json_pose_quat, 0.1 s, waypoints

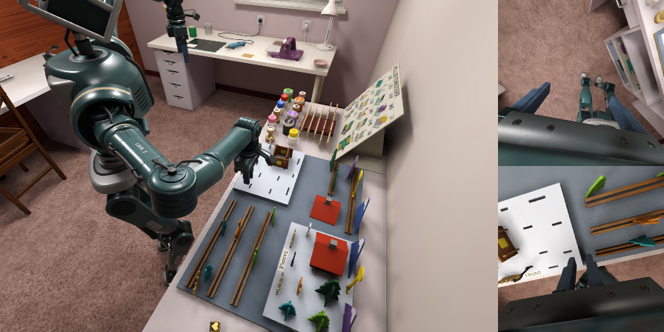R 386 -339 983, 1 0 -100, -73 -69 -1, 19. L 338 244 1201, 0 0 -100, 0 -100 0, 110. Base. Camera 161 -849 1601, 29 64 -71, 91 -40 0
{"right": {"position": [0.386, -0.339, 0.983], "rotation": [0.003, -0.918, 0.396, -0.003], "gripper": 0.019}, "left": {"position": [0.338, 0.244, 1.201], "rotation": [0.000, 1.000, 0.000, 0.000], "gripper": 0.110}, "base": [0.000, 0.000, 0.000]}

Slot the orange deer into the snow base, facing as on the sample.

{"right": {"position": [0.366, -0.366, 0.981], "rotation": [0.002, -0.845, 0.535, -0.004]}}
